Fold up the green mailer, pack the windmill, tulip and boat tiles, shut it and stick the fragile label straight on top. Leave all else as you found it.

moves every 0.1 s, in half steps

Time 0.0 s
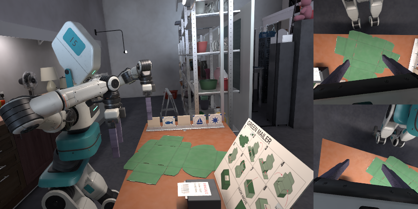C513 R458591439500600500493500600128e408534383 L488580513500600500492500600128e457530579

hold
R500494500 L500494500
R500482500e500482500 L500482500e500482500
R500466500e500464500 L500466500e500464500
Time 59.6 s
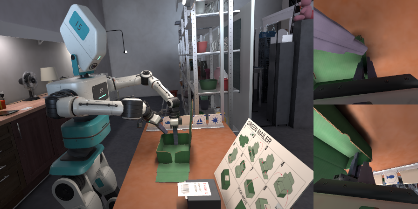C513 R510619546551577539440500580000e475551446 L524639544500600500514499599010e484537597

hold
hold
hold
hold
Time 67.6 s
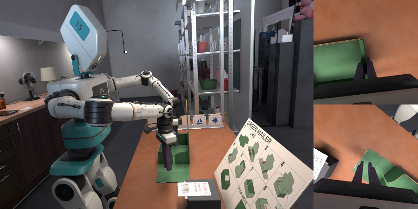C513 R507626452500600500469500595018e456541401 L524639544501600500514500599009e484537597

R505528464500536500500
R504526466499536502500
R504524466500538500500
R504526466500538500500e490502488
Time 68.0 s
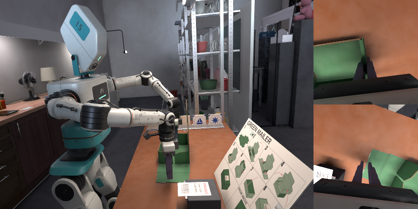C513 R508632445500600500498500600018e453544398 L524639544501600500514500599009e484537597

R505522473500530500500e492500494
R505514482500520500500
R503508490500510500500
R502502496500504500500
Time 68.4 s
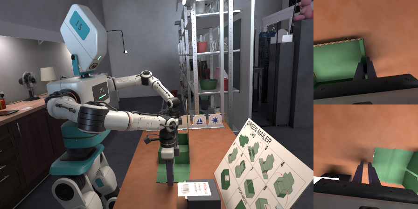C513 R508635440500600500514500599018e452544397 L524639544501600500514500599009e484537597

hold
hold
hold
hold
R499500502
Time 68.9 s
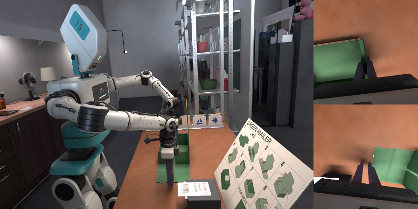C513 R508635440500600500515500599018e452544397 L524639544501600500514500599009e484537597

hold
hold
R500502500
hold
hold
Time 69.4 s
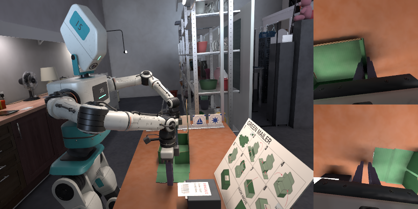C513 R508635441500600500515500599018e452544397 L524639544501600500514500599009e484537597

R502508501
R501516503
R503526504
R506530506500498500500
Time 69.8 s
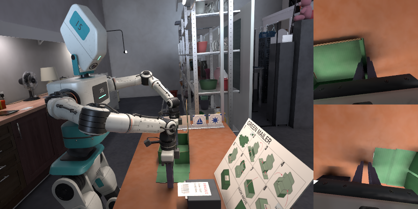C513 R508639441500600500515500599018e453546398 L524639544501600500514500599009e484537597

R506520514
R505504521
R506492523510500498500
R504478518520500497500
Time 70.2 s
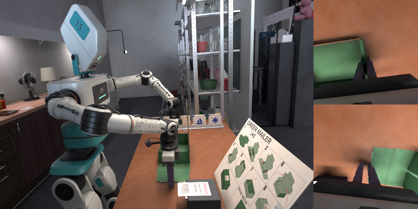C513 R509639443500600504515496599016e454547399 L524639544501600500514500599009e484537597

R502468517527500496500
R502464522530500495500
R504464527527498496500
R505466532522498496500
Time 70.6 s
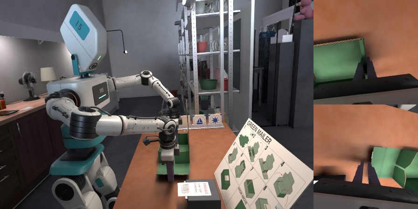C513 R509632446503598522514478597016e447547393 L524639544501600501514499599009e484537597

R507470538518500496500 L497508496499500502500
R505476532
R502492505497498501500
R496510473482498504500e511484508
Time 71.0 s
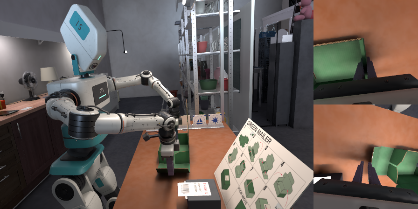C513 R510628448503597523514477596017e446546392 L524639544501600501514499599009e484537597

R494528460473500504500
R495542468470500505500
R498550483475500505500
R502548496480500503500
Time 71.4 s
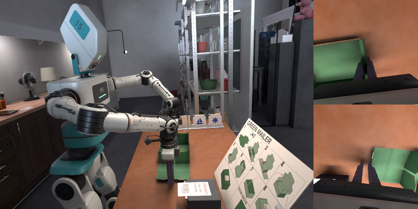C513 R509637443500600504514496599018e451545397 L524639544501600500514500599009e484536597

R502530510488500501500
R503506520498500499500
R505484525515500497500
R507468533532500495500
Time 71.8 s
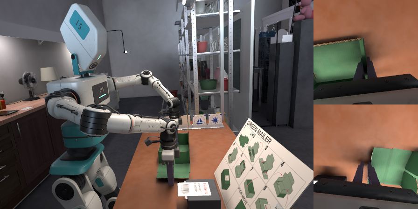C513 R509638445501600507515493599015e453547398 L524639544501600501514499599009e484536597

R507458538542500493500
R509454543542500493540
R508450549540500494540
R509446555540500494540e479502484
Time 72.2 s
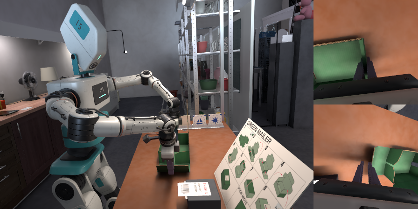C513 R510629452504595532514468594017e446548392 L524639544501600501514499599009e484536597

R510446562538500493540e486502488
R511454572535500494540e496512498
R512476579531500496530e509524509
R515498583527500496500e518522517
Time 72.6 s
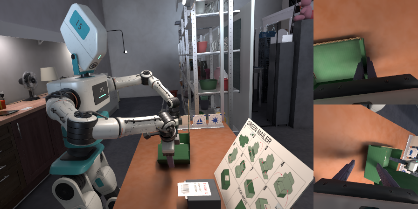C513 R513620470508582557512442581086e445550391 L524639544501600500514500599009e484536597

R511516581515500497500
R511516576504500500462
R511512569492500502500
R510512558483500502500
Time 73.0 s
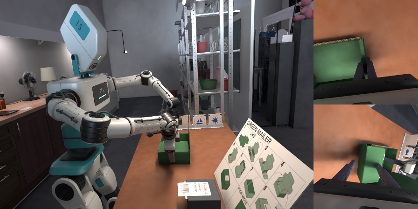C513 R515622486508581558512442581078e452553398 L524639544501600500514500599009e484537597

R509508543478500502500
R505504525480500503500
R502500513
hold
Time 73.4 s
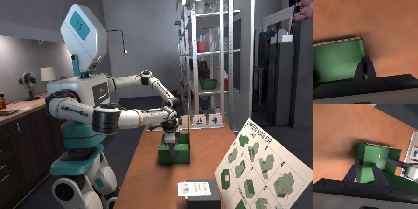C513 R516623491507587548513451586050e459549406 L524639544501600500514500599009e484537597

R502500501500500500500
hold
hold
R502504501493500501500
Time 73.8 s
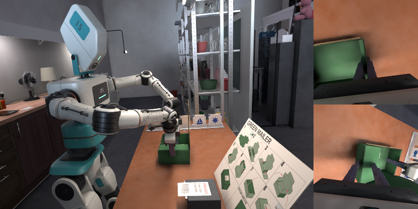C513 R516623491507588548513452587049e460549406 L524639544501600500514500599009e484537597

R503510504486500501500e519482524 L500508500501500503513
R503516504478500504500e528476537
R503522504472500506500e533476549
R503528504470500505500
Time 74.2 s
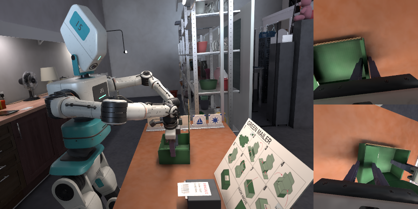C513 R516625492505594534514466593048e465544413 L524640544500600500514500599022e484537597

R504528502469500504500 L500500500
R502530501468500505500 L500482500
R500530500469500506500 L502458501
R498534499473500504500 L504426502e492460511
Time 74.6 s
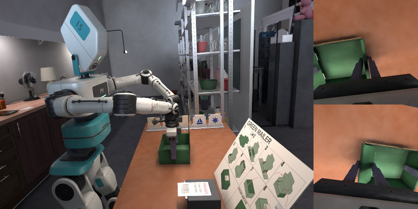C513 R517632492501600509515491599048e472542427 L524633544500600500514500599022e484535598

R500538500476500503490 L501408498501500498500e487444511
R499532497486500501500 L494412490500506496500
R499520493496500500479 L486430479500512491478
R498510490 L478458465501518485500
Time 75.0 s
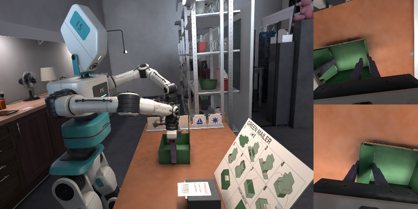C513 R516637491500600500515500599045e474544435 L522616541506600500520499598022e481524600

R498502487500500500460 L472482455501524480500
R498498490500500500490 L468496454501528478500
R499496493500500500490 L469496452501528478500e498476483
R499494493500500500490 L468496449500526479500e500476479
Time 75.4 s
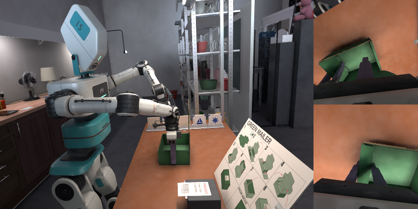C513 R516637489500600500515500599042e473544433 L516614530522597498539492592000e480519598

R499494493 L470496446497526480500e502484476
R500496496 L473500440492526482500e503492481
R501498498 L476502435486528484500
R501498498 L479502430482526486500
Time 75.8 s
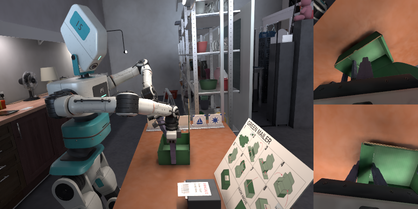C513 R516636488500600500515500599042e473543432 L510614517534593486556492582000e481517593

L480504428482526488500
L481504426482526488500
L482504427479526489500e509522487
L480504428479526489500
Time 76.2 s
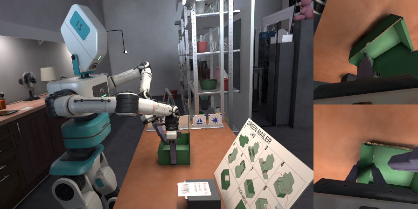C513 R516636488500600500515500599042e473543432 L506615500537586465571498571000e483521591

L480502431480526487500
L485502444482520491500
L489502460488514493500
L495500479493508496500
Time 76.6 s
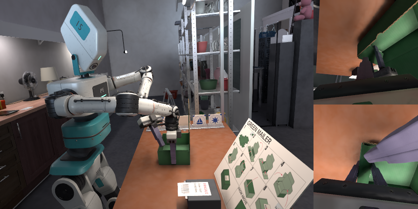C513 R516636488500600500515500599042e473543432 L502615489537579451580500560000e485528589

hold
hold
hold
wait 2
L497498501
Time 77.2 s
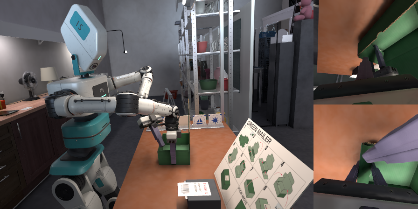C513 R516636488500600500515500599042e473543432 L503615489537579451580500560000e485529589

hold
hold
hold
R501500503502500501510
R503500504502498501505
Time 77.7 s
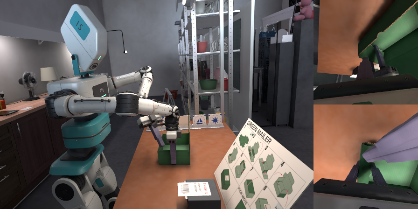C513 R516636488499600500515500599042e473544432 L502615489537579451580500560000e485529590

R503500504
R501498503501500498500
R501492503
R502484501500500500490
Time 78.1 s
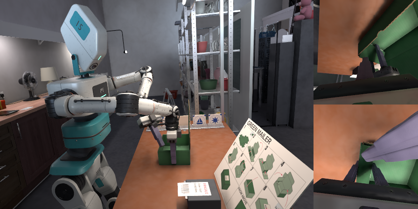C513 R516636489500600500514500599047e473543432 L502615489537579451580500560000e485529590

R502482501500500500490
R502482501500500500490
R499492497500500500490 L499500497
R500502496500500500490 L500500496
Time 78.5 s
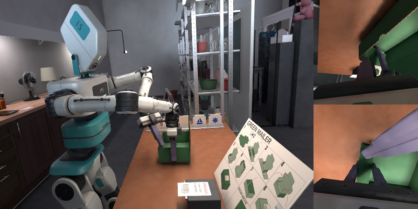C513 R516632489500600500514500599045e473542432 L502615489537579451580500560000e485529589

R499506493 L501500494
R498506490 L501500494
R498506487 L501500494
R498506487 L499500493
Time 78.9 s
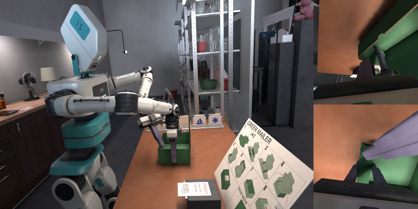C513 R516634486500600500514500599045e473542430 L502615488537579451580500560000e485529588

R498504490 L499500493
R499502493 L500500496
L501500498
hold
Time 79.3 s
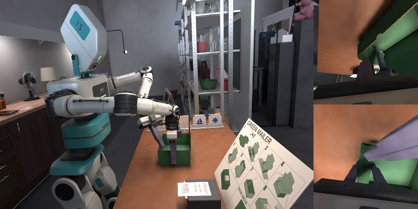C513 R516635485500600500514500599045e472543429 L503615487537579451580500560000e486529587

hold
R500504500 L492504507
R500508500 L484506512
R500510500e501498503 L483506516e498500508
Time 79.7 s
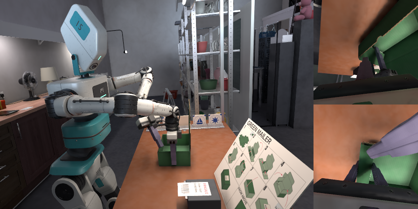C513 R516636485499600500514500599045e472543429 L500616488537579451580500560000e485530588

R502508501500500500510 L484506514
R502504501501500498503 L491510509500498500500
L496518503
R500502500507500499500 L500520500
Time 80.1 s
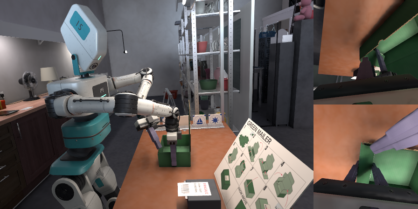C513 R516637485500600500514500599046e472543430 L499618490538579451579500561000e486531589

R502502501514500499500 L500520500
R502504501524500497500
R503502504530500495500 L501510503502500501500
R501484503527500496500
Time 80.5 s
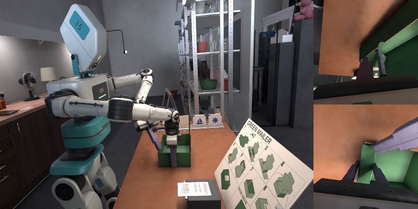C513 R516637485502599517514483598053e469546421 L498619489538578450580500560000e486533589

R501466503520500497500 L502512505
R503458504514500499500
R502464505512498499490
R496480507
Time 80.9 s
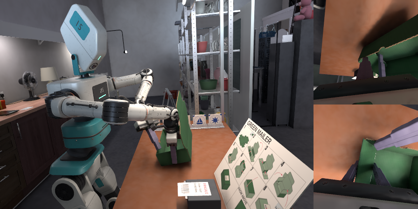C513 R517631485505597524513476596053e466545415 L498619489537578450580501560000e486533589

hold
hold
R495492504504500505504
hold
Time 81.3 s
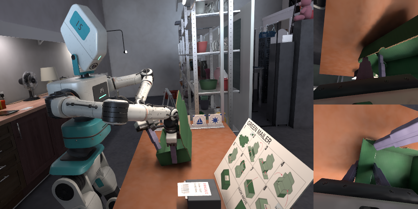C513 R517631485505597525513475596052e466545414 L498619489537578450580501560000e486533589

hold
hold
L507490504
L510474503
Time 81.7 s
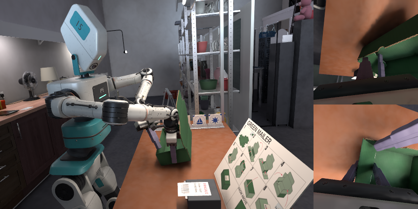C513 R516630485504597525513474596052e466545414 L499618490537579451580500561000e486532589

R497498501496498503500 L521476491
R500508500490500502500 L528486481e500482482
R500516500481500501500 L521494486e500486487
R499522502476500503490
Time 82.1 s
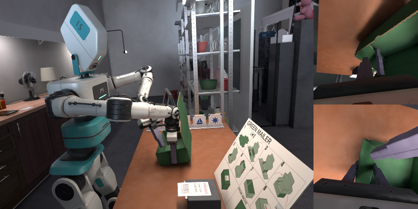C513 R516633485501599515513485598051e468544419 L503615487537579451579500561000e485528587

R497526501473500504500e526492557 L500500500
R498524499474500502490e522490557
R501516498484500500490
R500510500496500500490
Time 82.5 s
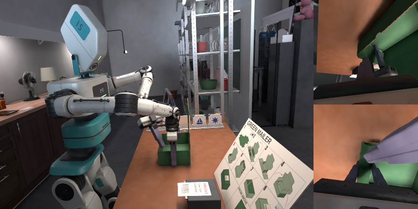C513 R516637485500600500514500599043e473543430 L503615487537579451579500561000e485528587

R501510498500500500490
R502508501501500498490
R502508501501500498490
R500508500501500498490
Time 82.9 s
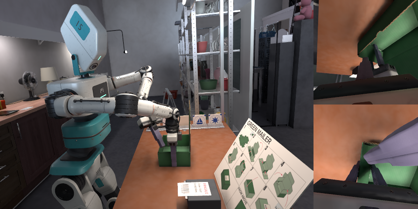C513 R516638485500600500514500599040e473544430 L503615487537579451579500561000e485528587

R500506500500500500490
R501504503502500501490
R501504503502500501490
R501504503503500499490
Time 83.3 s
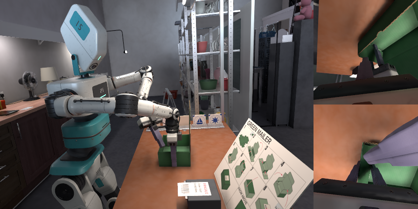C513 R516639485500600499514501599038e473544431 L503615487537579451579500561000e485528587

hold
hold
R499504502502498501510 L504506502494502503500
R501504503502500501504 L509512505486506506500
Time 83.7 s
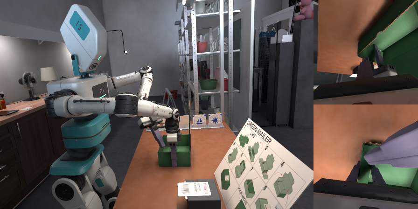C513 R516639485500600499514501599038e473544431 L503616487536578448580503560000e485529588

L513518509477508508500
R500502504 L516522513471510512500
R498500504 L518526514470510514500
R500500504 L516530513471510512500
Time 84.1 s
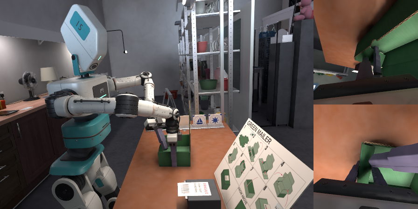C513 R516639486500600500514500599043e473544431 L507621490525568431583522551000e483538601

R501504503 L513540509483506507500
R500510500 L510546503
R500514500 L505532491
R500516500 L501514485500500500500
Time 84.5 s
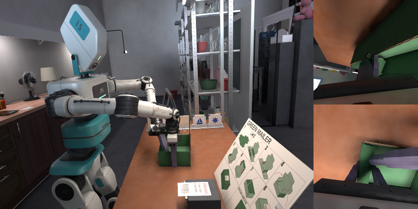C513 R516640486500600500514500599043e473545431 L508629490522565427584526548000e482547603

L502508488
L501508489
L500506487
L500508487
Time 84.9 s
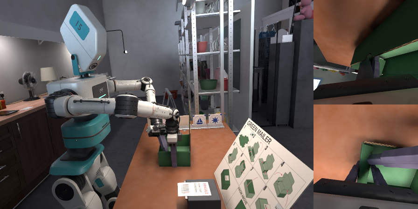C513 R516640486500600500514500599042e473545431 L508629489523565427584526549000e482548602

L501506485
L500506484
hold
L500506487
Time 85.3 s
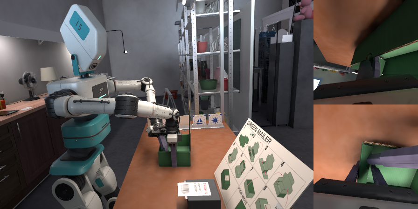C513 R516640486500600500514500599042e473545431 L508630488523565427583526549000e482549602

hold
hold
hold
hold
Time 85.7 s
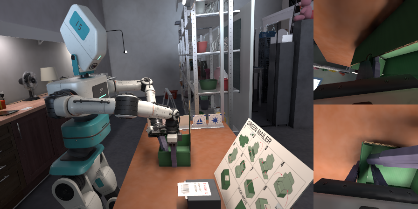C513 R516640486500600500514500599042e473545431 L508630488523565427583526549000e482549602

hold
hold
hold
hold
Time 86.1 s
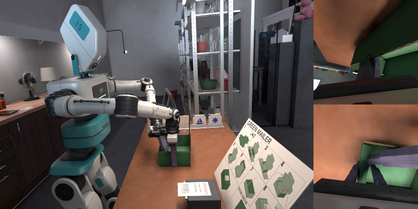C513 R516640486500600500514500599042e473545431 L508630488523565427583526549000e482549602

hold
L500506487
R500516500500502500460
R500516500500502500460 L501508485
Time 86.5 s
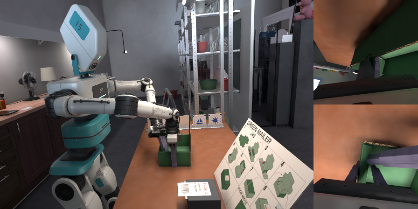C513 R516640486500600500514499599042e473545431 L508630488523565427583526549000e482549602

R500516500499502502460 L500510484
L498510483
L493508483
hold
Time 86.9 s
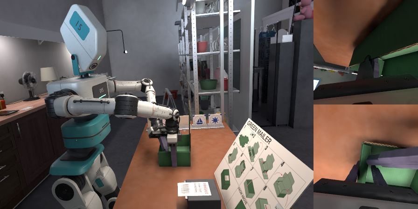C513 R516640486500600501514499599042e473545430 L509631488524565428583525550000e483550601

R500514500
R499510497
R498504495
R498500490
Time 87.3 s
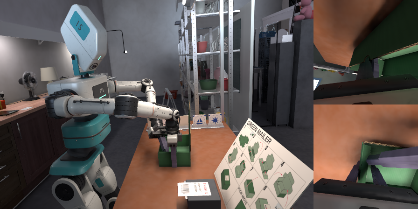C513 R516640485500600501514499599040e472545430 L509631487523565427583526549000e483551601

R498498487497502501460
R497496489
R498496492
R499496497497500501500
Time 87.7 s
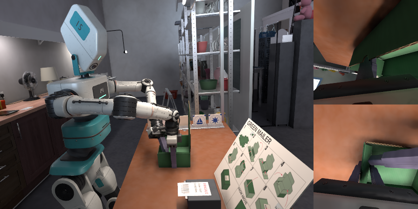C513 R516640482500600501515499599030e472545427 L508631486523564427583526549000e483551600

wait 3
R501496503
hold
hold
R500496504499498502510 L495498504
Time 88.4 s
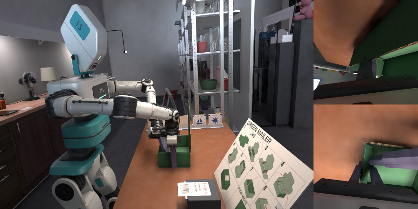C513 R516640482500600501514499599029e472545427 L508631486523564427583526549000e483551600

R500498504499496502504 L493488512
R501498503 L491460513
R500500500 L493438510
L487438491509494496500e505446487
